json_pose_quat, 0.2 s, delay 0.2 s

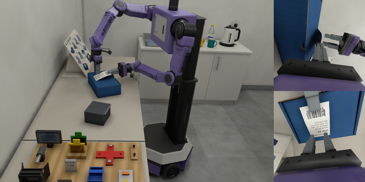R 553 -11 128, 0 0 -100, -13 99 0, 30. L 465 -20 105, 99 12 -12, 12 2 99, 0. Base. Camera 771 1483 793, -28 -83 -47, -95 29 6
{"right": {"position": [0.553, -0.011, 0.128], "rotation": [0.002, 0.064, -0.998, 0.001], "gripper": 0.030}, "left": {"position": [0.465, -0.020, 0.105], "rotation": [0.441, 0.496, 0.561, 0.495], "gripper": 0.000}, "base": [0.000, 0.000, 0.000]}

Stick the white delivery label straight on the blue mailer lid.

{"right": {"position": [0.555, -0.012, 0.085], "rotation": [0.001, 0.064, -0.998, 0.000]}, "left": {"position": [0.464, -0.020, 0.097], "rotation": [0.441, 0.497, 0.561, 0.494]}}
